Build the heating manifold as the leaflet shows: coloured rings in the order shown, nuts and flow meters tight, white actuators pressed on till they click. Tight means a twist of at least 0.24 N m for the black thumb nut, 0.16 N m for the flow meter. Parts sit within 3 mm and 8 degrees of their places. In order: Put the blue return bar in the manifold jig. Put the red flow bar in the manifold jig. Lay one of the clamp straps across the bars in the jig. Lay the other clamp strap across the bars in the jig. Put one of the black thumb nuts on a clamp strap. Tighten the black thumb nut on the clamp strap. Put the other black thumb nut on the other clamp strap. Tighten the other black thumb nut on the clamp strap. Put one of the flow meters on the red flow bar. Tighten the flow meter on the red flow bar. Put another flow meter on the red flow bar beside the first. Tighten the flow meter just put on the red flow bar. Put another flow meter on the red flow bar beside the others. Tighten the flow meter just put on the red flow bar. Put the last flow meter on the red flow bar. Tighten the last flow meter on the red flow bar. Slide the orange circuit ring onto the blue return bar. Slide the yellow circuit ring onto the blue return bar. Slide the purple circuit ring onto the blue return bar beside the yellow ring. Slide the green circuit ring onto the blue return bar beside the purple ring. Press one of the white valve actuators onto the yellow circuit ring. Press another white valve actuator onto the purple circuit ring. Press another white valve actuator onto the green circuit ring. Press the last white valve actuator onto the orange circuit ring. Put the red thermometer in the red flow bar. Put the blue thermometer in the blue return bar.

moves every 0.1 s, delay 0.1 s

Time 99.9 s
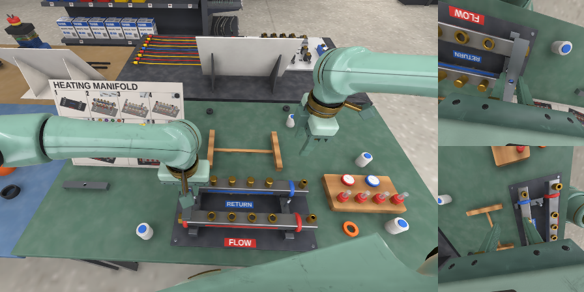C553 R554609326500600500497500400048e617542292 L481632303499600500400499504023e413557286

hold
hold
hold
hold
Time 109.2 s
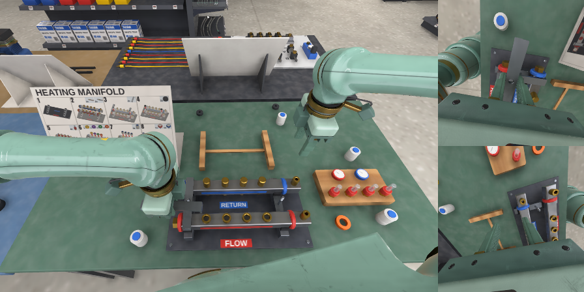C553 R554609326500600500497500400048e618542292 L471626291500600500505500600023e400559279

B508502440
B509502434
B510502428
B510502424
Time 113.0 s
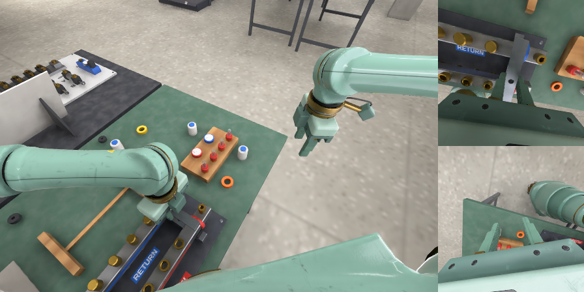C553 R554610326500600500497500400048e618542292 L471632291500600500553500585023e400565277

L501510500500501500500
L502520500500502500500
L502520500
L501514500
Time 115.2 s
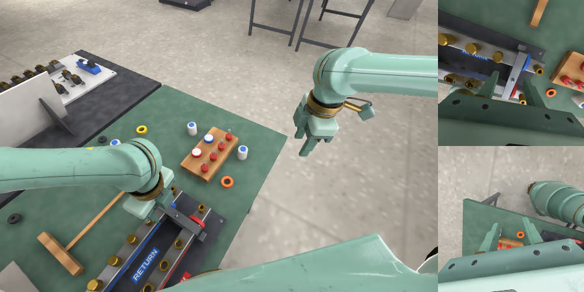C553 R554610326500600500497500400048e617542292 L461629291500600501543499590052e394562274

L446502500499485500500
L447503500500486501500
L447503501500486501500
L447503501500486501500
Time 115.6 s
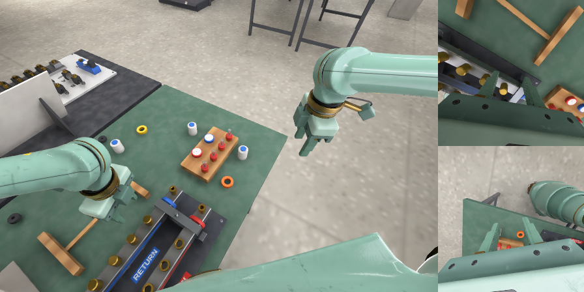C553 R554609326500600500497500400048e618542292 L438630292500600500522500597052e378559258

L446503501500485500500
L446502501500486500500
L447502500500486501500
L447503500500485501500
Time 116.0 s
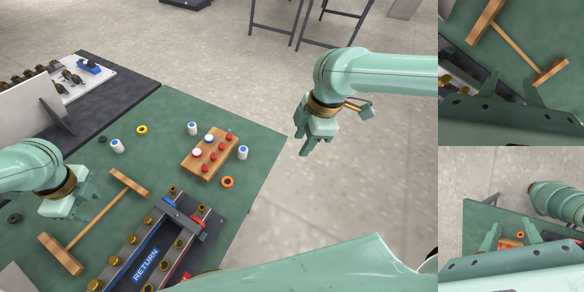C553 R554609326500600500497500400048e618542292 L415632293501600500501500600052e369556243

L447503501500485500500
L447502501500486500500
L447502500500486501500
L446502500500486501500
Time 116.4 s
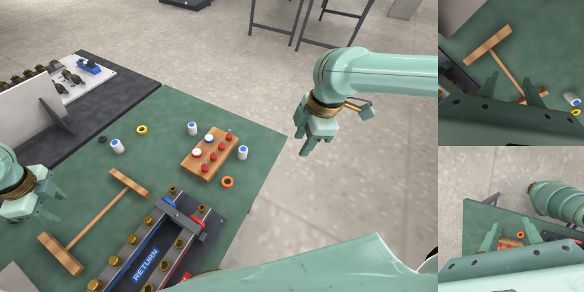C553 R554609326500600500497500400048e618542292 L393633293501600500479500598052e365553232

L447503501500486501500
L447503501500485500500
L448502500500485500500
L447503500500486501500
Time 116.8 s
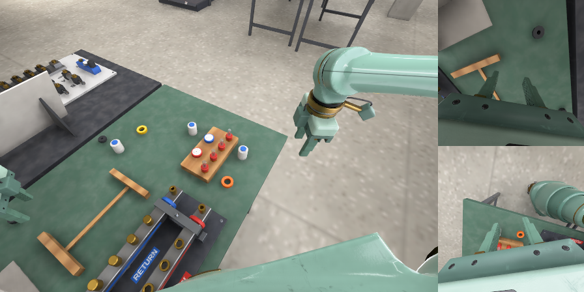C553 R554609326500600501497501400048e618542292 L370634294501600500458501591052e364552227

L449506501500486501500
L453517501500486501500
L461527501501486501500
L477530501501489501500e506512517
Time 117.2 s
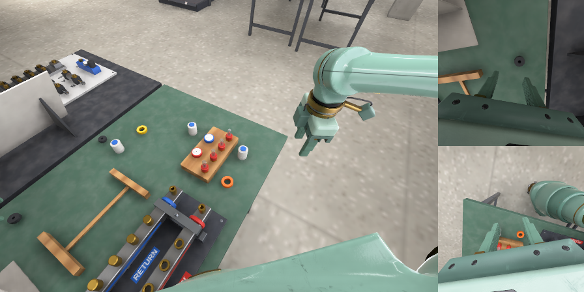C553 R554609326500600501497501400048e618542292 L349640295501600499440501580052e364555229

L489528500500492501500
L497517500500495501500
L500508500
hold
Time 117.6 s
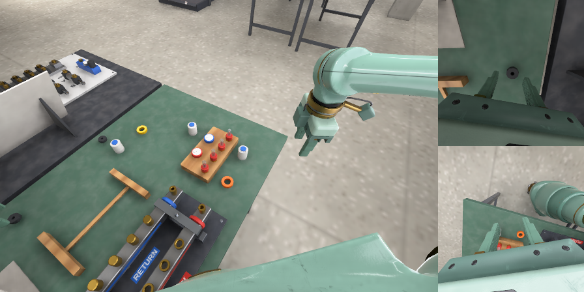C553 R554609326500600500497500400048e618542292 L344649295501600500432501573052e367560235

hold
L501500500
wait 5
L500500500
hold
hold
hold
L500511502
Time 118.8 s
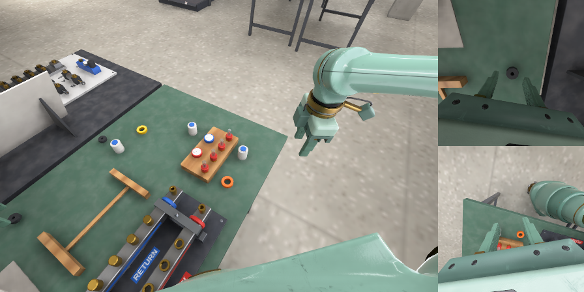C553 R554609326500600500497500400048e618542292 L344650295500600500432500573052e367560235

L499522504
L499523503500501500500
L499517501
L500510500
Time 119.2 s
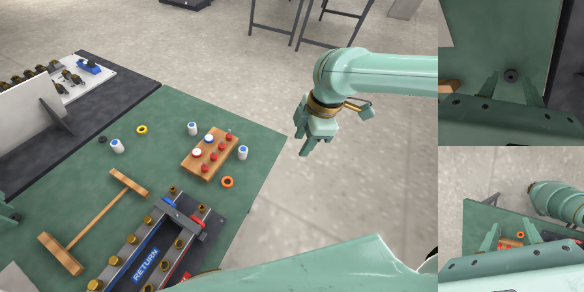C553 R554609326500600500497500400048e618542292 L344657296501600500432501574052e370565239

L500504500501500501460
L500500500500500501460
L500499499500500500460
hold
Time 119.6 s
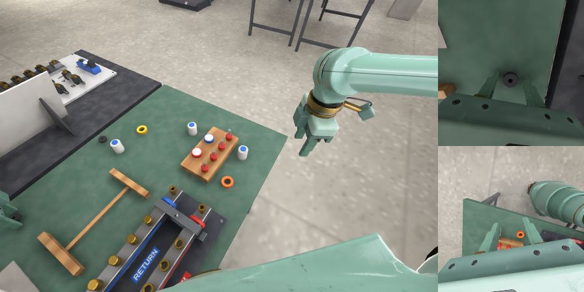C553 R554609326500600501497501400048e618542292 L344660296500600500433500574052e371566240

hold
hold
L500499500500500500470
hold
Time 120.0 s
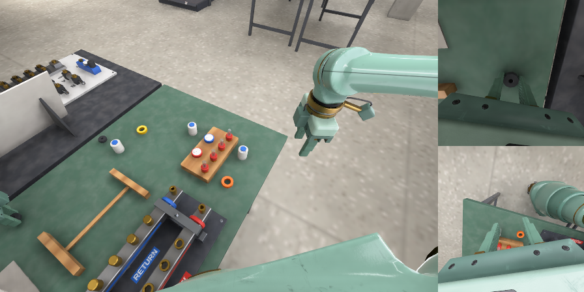C553 R554609326500600500497500400048e618542292 L344659296500600500433500574030e371566240

hold
L502489500500497500500
L506479500500494500500
L520473499500489500500
L536474498500485500500
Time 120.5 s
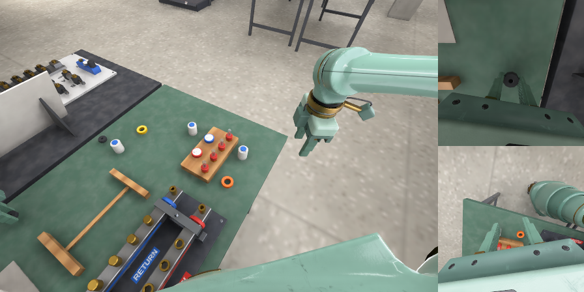C553 R554609326500600500497500400048e618542292 L346654296500600500428499569030e369563238

L547479498500483500500
L552485498500483499500
L554488498500482499500
L554488498500482499500e499493502
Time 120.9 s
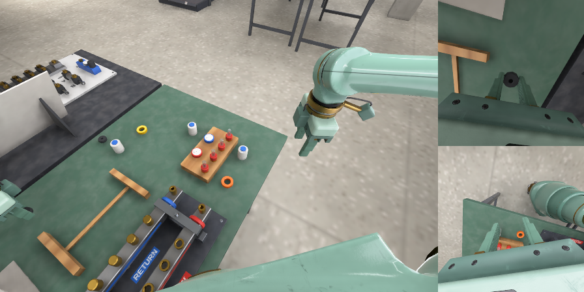C553 R554609326500600500497500400048e618542292 L366645295499600501413499550030e365556231

L555488498499482499500
L556488498499482499500
L555488498500482499500
L555488498500482499500
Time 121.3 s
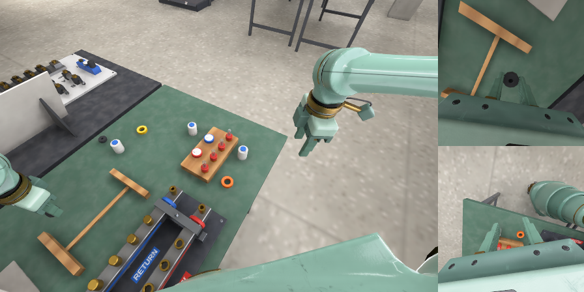C553 R554610326500600500497500400048e618542292 L388640294499600500403499525030e365554232

L555488498500482499500
L554488499500483499500
L555488499500482499500e510501528
L554488498500482499500e513500532
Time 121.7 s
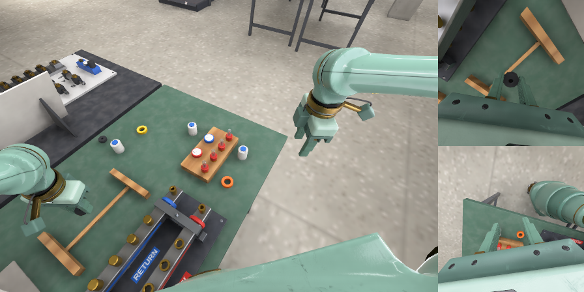C553 R554610326500600500497500400048e618542292 L412635293500600501400500499030e367555239

L554488498500482500500e516501535
L554488498500482499500e519501536
L554488498500482499500
L554487498500482499500
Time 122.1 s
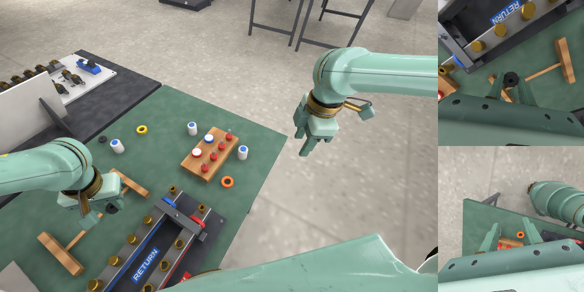C553 R554609326500600501497501400048e618542292 L435630292500600501404500472030e374555253

L554487498500482499500
L554488498500482499500
L554490498500482500500
L551494498499483499500
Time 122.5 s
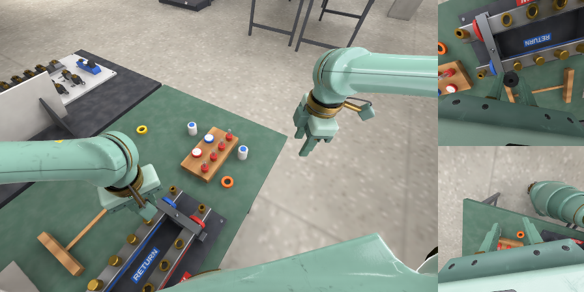C553 R554610326500600500497500400048e618542292 L458625291499600501414500448030e387554271

L536506499500486499500
L520517499500489499500
L508516499
L502507499
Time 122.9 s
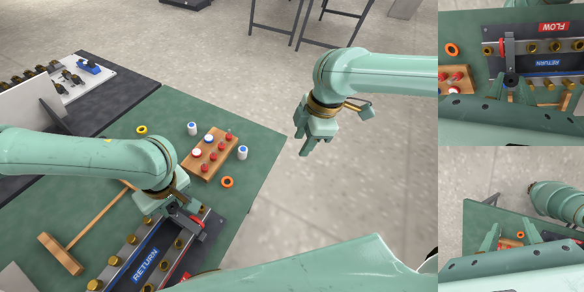C553 R554610326500600500497500400048e617542292 L471629291500600500426499433030e401555281

L500502499501500500500
hold
hold
L500499500
hold
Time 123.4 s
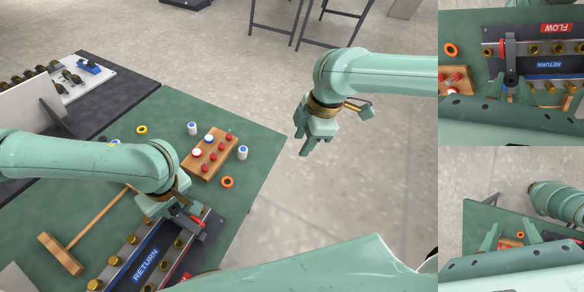C553 R554610326500600500497500400048e618542292 L471630291500600501426500433030e402557281

hold
hold
L499511500
L498521500
L499520499
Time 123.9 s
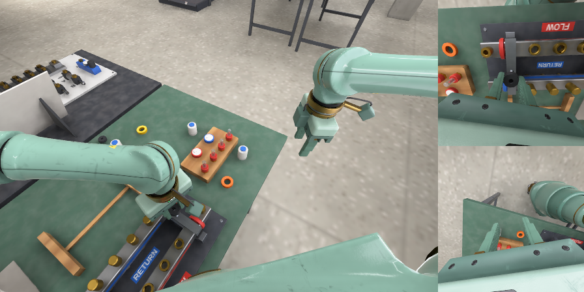C553 R554610326500600500497500400048e618542292 L471633291500600500426500433030e402558281

L500514499
L500507500
hold
hold
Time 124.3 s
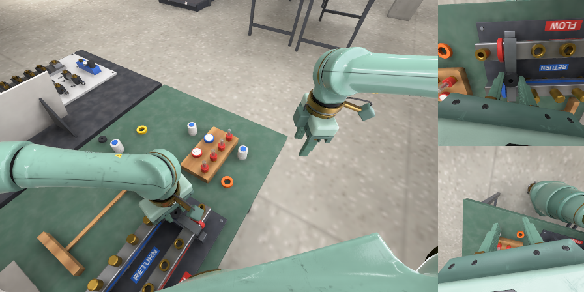C553 R554610327500600501497501400048e618542292 L471638291500600500426500433030e402562280

L499502500500522500500
L499502500500544500500
L499502500500553501500
L499502500500554501500e500506498
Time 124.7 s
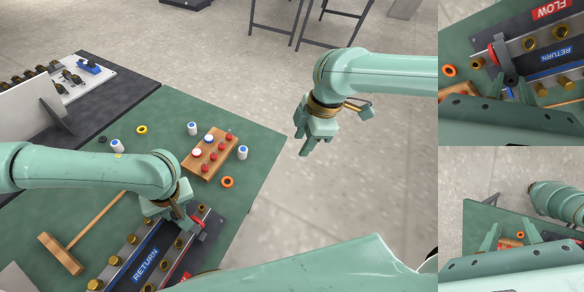C553 R554610327500600501497501400048e618542292 L471638291500600500405500467030e402562280

L499502500500555500500
L499502500500554501500
L499502500500554501500
L499502500500554500500
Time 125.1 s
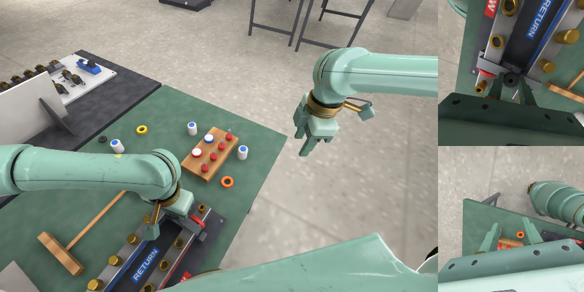C553 R554610326500600501497501400048e618542292 L471638291500600500411500545030e402564279

L499502500500555501500
L499502500500554501500
L499502500500554500500
L499502500500555500500
